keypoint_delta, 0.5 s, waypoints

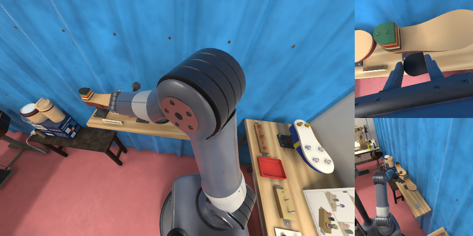R -186 510 435, 0 82 58, 100 0 0, 45. Camera 1557, 0 80 60, 100 0 0

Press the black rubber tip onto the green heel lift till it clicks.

R448455574528500508509500492
